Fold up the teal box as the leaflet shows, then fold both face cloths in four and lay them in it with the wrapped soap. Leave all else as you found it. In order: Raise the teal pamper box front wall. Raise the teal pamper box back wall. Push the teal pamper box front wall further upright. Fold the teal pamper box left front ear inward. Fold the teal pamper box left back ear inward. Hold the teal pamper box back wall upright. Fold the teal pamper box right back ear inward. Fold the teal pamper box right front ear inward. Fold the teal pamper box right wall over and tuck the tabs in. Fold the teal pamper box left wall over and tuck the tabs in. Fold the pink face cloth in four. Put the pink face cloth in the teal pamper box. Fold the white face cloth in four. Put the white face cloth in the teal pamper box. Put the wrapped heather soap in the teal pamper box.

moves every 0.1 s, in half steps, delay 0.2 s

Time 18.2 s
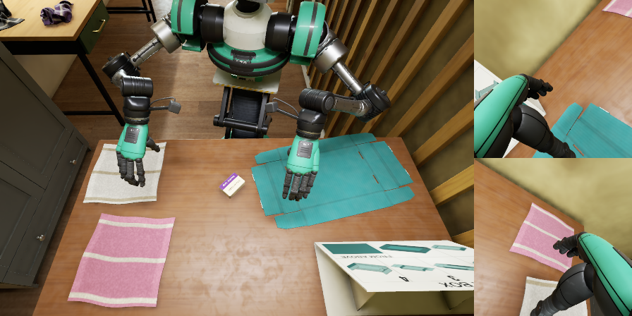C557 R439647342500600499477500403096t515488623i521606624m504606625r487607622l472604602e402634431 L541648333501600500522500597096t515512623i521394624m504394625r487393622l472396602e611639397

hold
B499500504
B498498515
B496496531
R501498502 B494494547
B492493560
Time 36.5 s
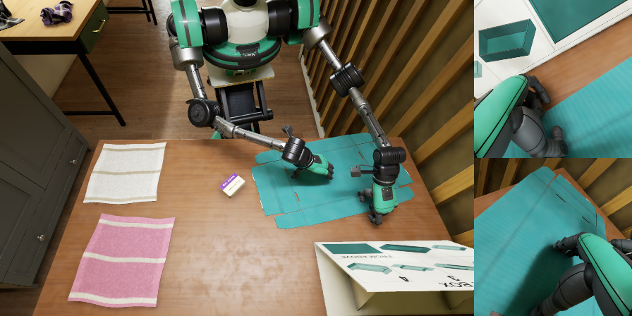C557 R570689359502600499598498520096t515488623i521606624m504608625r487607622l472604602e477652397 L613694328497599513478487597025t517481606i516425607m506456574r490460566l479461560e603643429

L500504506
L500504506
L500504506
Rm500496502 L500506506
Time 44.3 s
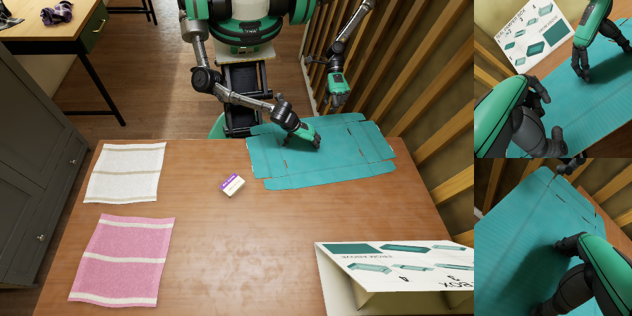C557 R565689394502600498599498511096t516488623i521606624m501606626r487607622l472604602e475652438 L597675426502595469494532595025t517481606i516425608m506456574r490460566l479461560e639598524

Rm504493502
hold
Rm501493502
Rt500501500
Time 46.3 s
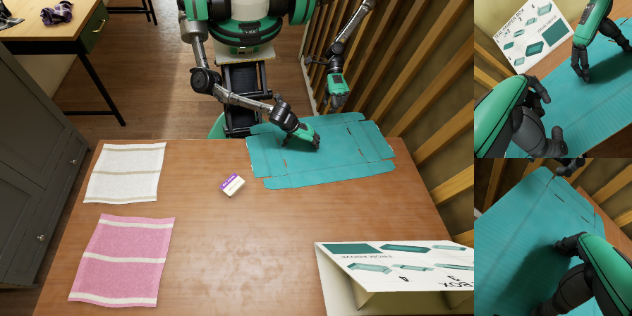C557 R564689393503600499599497511096t515488623i521606624m504605625r487607622l472604602e474652439 L596675425502595469494531595025t517481606i516425608m506456574r490460566l479461560e639598524

hold
Rt500499500
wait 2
R500504500
R501508502500502500500m501500500
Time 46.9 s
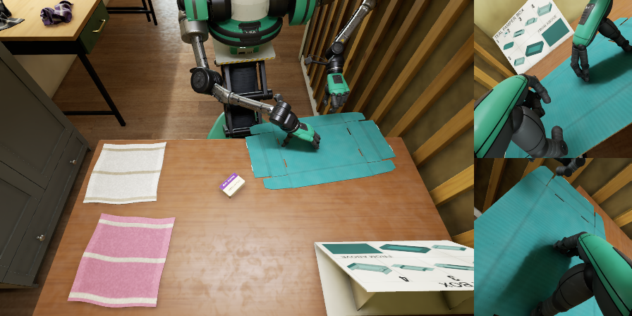C557 R564689393503600499599497511096t515487623i521606624m503607625r487607622l472604602e474652439 L596675425502595469494531595025t517481606i516425608m506456574r490460566l479461560e639598524

R499512503501506502500t500501500
R497514505501508502500
R495514506501508504500
R494514506501508504500
R494516508503510503500
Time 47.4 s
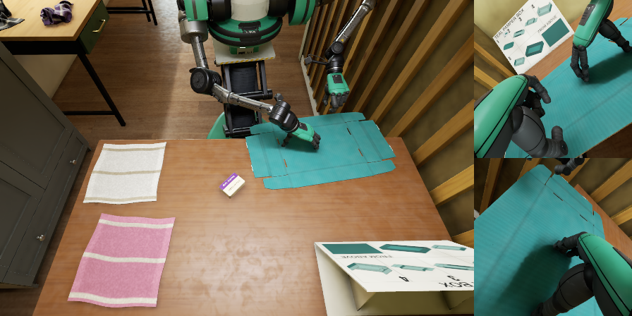C557 R564690393503600499600497508096t514487622i521606624m504607625r487607622l472604602e473653439 L596675426502595469494531595025t517481606i516425608m506456574r490460566l479461560e639598524

R494516508503510503500t504501500m500497502
R492516509504510505500t506502500
R492518507502510506500t507503501m500496502
R494518506502508506500t506504501m500494502
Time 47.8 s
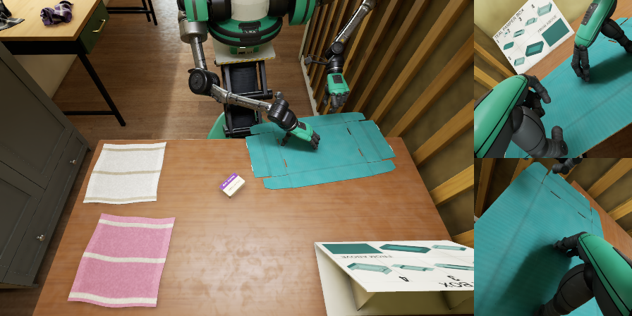C557 R564690394503600499600497502096t511487622i521606624m504610624r487607622l472604602e472654440 L596675425502595469494531595025t517481606i516425608m506456574r490460566l479461560e639598524

R494518506501508504500m501492502
Rt506504501m500491502
Rt506503501m500489502
R497518503503502503500t507503501m500488502
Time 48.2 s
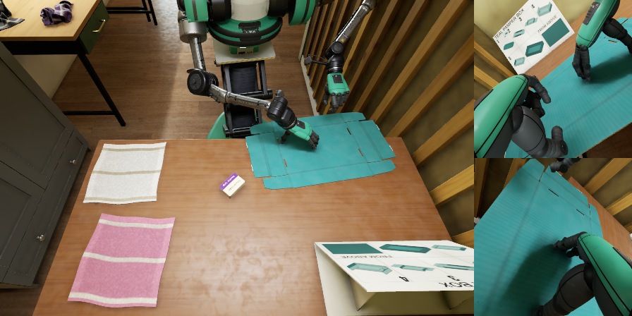C557 R563690395503600499600497496096t513489622i521606624m504612624r487607622l472604602e470656440 L596675426502595469494531595025t517481606i516425608m506456574r490460566l479461560e639598524

Rt508503501m500487503
R494518502m501486503
Rm501486503
Rm501485503
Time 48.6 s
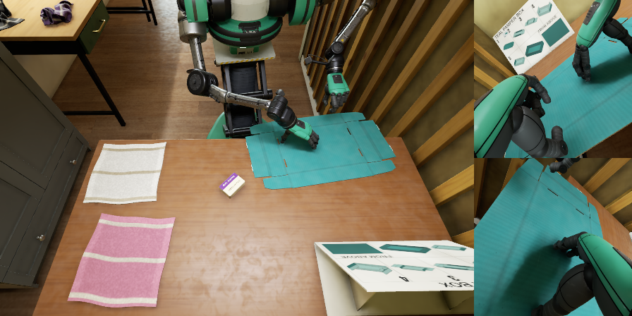C557 R563690396502600499600497496096t515489622i521606624m503611624r487607622l472604602e470656440 L596675426502595469494531595025t517481606i516425608m506456574r490460566l479461560e639598524

hold
Rm501485502
Rm501485502
Rt504503501m501485502
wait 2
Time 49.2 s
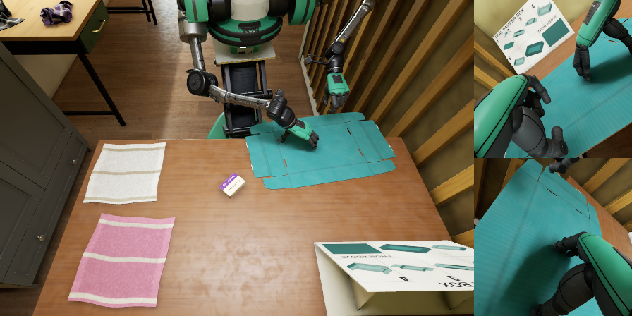C557 R563689395503600499600497495096t517489623i521606624m504606625r487607622l472604602e470656440 L596675426502595469494531595025t517481606i516425608m506456574r490460566l479461560e639598524

Rt503503501
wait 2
Rt502502500
Rm501491502
Rm501493502
Rt501502501
Rm501494502
hold
Rt501502500m501496502
hold
